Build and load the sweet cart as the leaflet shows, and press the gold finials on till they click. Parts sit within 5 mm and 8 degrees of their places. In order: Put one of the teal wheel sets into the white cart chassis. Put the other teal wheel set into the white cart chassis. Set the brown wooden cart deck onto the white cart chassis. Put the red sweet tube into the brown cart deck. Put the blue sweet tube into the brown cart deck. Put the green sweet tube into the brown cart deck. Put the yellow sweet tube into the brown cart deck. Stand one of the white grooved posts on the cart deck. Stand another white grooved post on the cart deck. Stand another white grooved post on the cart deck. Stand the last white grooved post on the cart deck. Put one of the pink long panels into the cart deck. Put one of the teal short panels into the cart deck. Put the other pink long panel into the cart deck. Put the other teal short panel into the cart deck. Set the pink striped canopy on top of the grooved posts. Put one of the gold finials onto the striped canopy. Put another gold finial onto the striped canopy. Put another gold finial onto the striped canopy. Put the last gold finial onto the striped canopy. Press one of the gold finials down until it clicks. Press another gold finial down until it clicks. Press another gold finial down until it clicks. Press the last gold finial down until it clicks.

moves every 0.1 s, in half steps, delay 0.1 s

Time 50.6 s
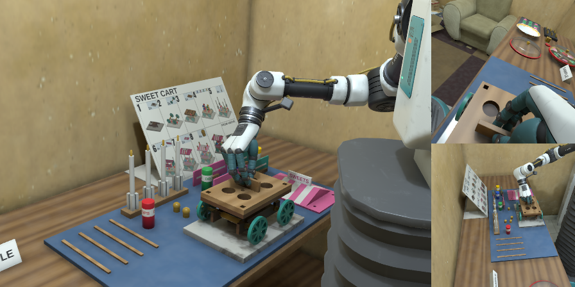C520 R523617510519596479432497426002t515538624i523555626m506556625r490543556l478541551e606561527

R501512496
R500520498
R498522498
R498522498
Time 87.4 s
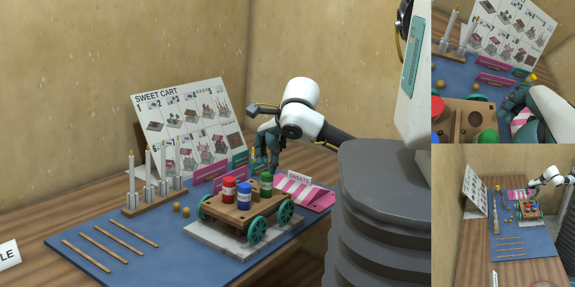C520 R535608516500600502469498595046t515516625i524578626m507578625r490540565l479539559e614593475

R493494560498508500500
R494500566498508500500
R495502574500508500500
R495508582500508500500
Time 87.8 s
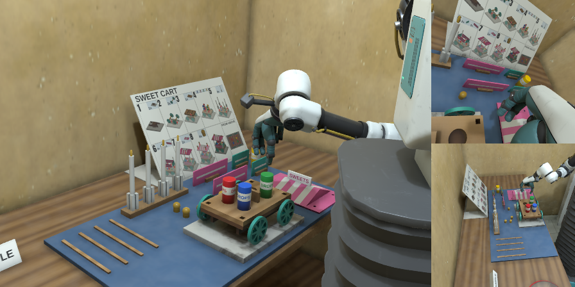C520 R534607529500600501474499596050t515515624i524579626m507579625r490540566l479539560e617585497

R493512592500508500500
R494516601500508500500
R495518607500508500500
R494520609500508500500
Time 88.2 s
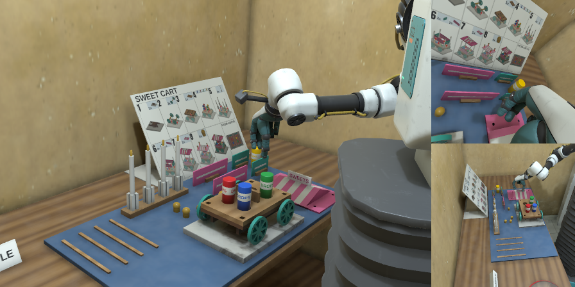C520 R533611548500600500479500598050t515515624i524579626m507579625r490540566l479539560e620563522

R496522609500508500500
R498524609502506500500
R502524610502506500500
R504526611502506500500
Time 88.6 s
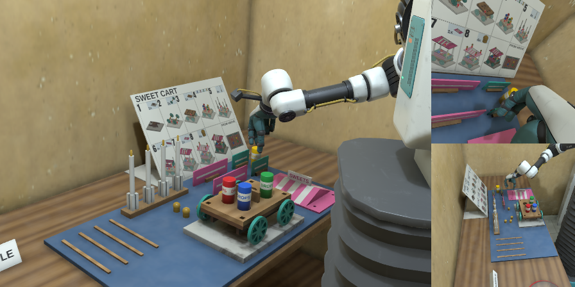C520 R533616570500600500484500599050t515515624i524580626m507579625r490540566l479539560e617553530

R508526609500508500500
R509526607500508500500
R511520608502506500500
R510516601502504500500
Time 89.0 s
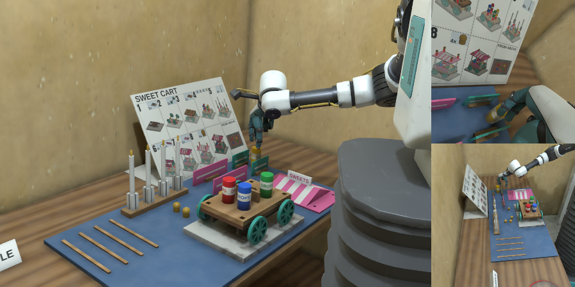C520 R534621593500600499490501599050t515515624i524580626m507579625r490540566l479539560e609559529

R510512589502504500500
R505508560
R503502529
hold
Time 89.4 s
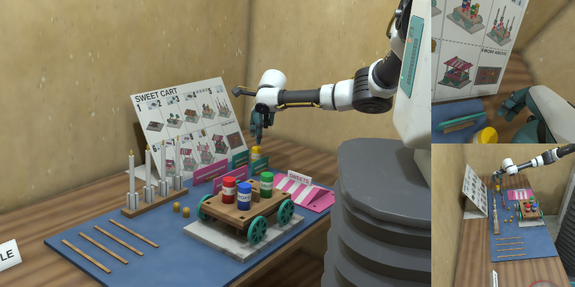C520 R536623609499600499492501600050t515515624i524580626m507580625r490540566l479539560e597563527

hold
hold
hold
hold
R501498496
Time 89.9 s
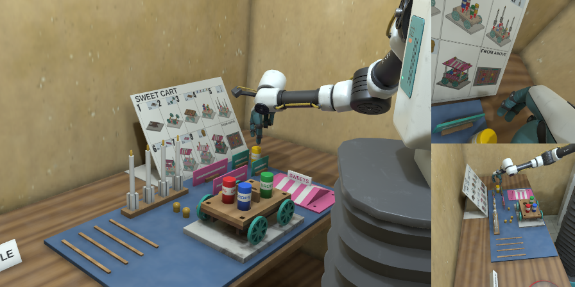C520 R536624609500600500492500600050t515515624i524580626m507579625r490540566l479539560e596563527

hold
R501496494
hold
hold
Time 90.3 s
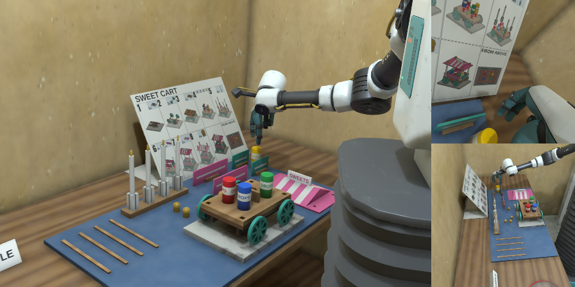C520 R536624609500600500492500600050t515515624i524580626m507579625r490540566l479539560e596563527

hold
R502520498
R503544496500500498500t500502500i500499500m500499500
R501554494t500506499i499497499m500497499
R499540496t500503500i500496500m500496500
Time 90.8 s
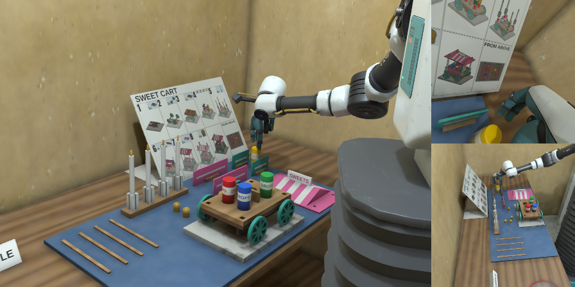C520 R537629609500600499492501600048t515516624i524579626m507579625r490540566l479539560e594565525

R500520498t500505500i500498500m500498500
Rt500499500i500501500m500501500
Rt500499500i500499500m500499500
Rt500504500i500495500m500495500
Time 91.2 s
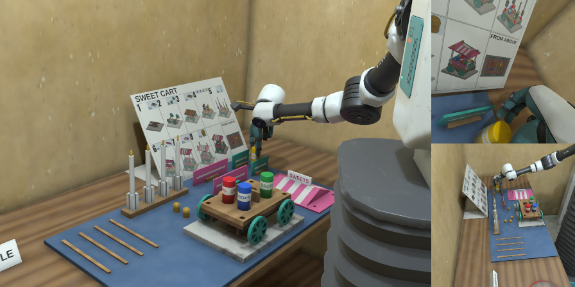C520 R536634609501600500492500600043t515519624i524577625m507577625r490540566l479539560e590568523

Rt500504500m500495500
Rt500504500i500495500m500495500
Rt500504500i500495500m500495500
Ri500495500m500495500
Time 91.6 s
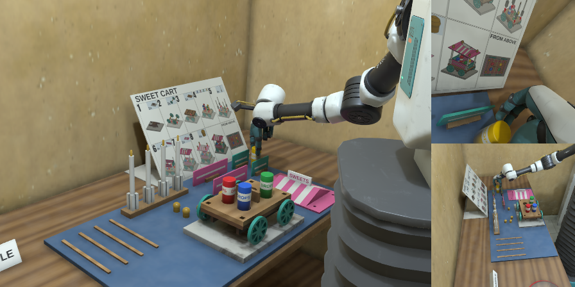C520 R537634609501600500492500600033t515523624i524571625m506571625r490540566l479539560e590568523

Rt500504500i500495500m500495500
Rt500501500i500495500m500495500
Rt500502499i500499499m500499499
Rt500508498i499498499m500498499r500500498l500500499
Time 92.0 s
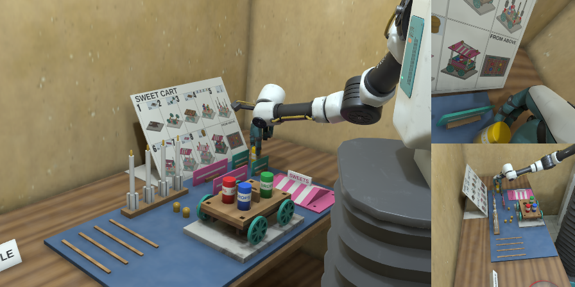C520 R537634609501600500492500600027t515524625i524566626m507566626r490540566l479539560e590568523

Rt501514497i499496499m500496498r500500497l501500497
Ri499494499r500500497
Ri499493498m499494498r500500497l501500497
Rt501512497m499493498r500500497
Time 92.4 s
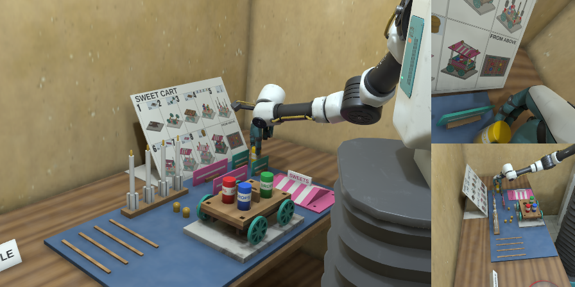C520 R537634609501600500492500600025t515526624i524567626m507567625r490540563l479539557e590568523

Rr500500497l500500498
Rm500494498r500500497l500500498
hold
Rr500501498l500501498
hold
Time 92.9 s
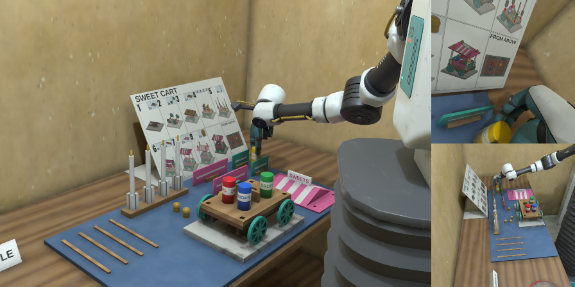C520 R537634609501600500492500600025t515526624i524566625m506566625r490540558l479540553e590568523

R500494498
Rr500501499l500501498
hold
hold
R501480496r499501499
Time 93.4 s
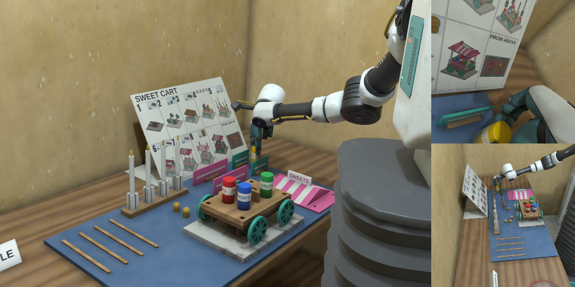C520 R537634609501600500492500600025t515526624i524566625m506566625r490541557l478541551e590568523

R499464494
R487450483
R472446466
R458440443
